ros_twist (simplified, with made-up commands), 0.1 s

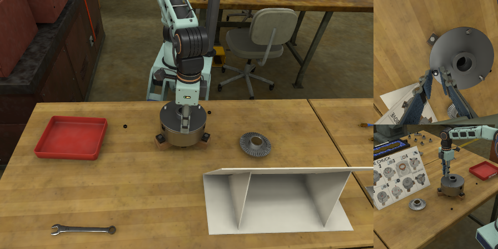R 537 116 1006, 0 0 -100, -99 -11 0, 20. Base. Camera 1079 175 1583, -68 -7 -73, -16 99 6

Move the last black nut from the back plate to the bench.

twist: {linear: {x: 0.000, y: 0.000, z: 0.000}, angular: {x: 0.01, y: 0.01, z: -2.06}}
gripper: {position: 0.020}
cmd_vel: {linear: {x: 0.000, y: 0.000}, angular: {z: 0.00}}
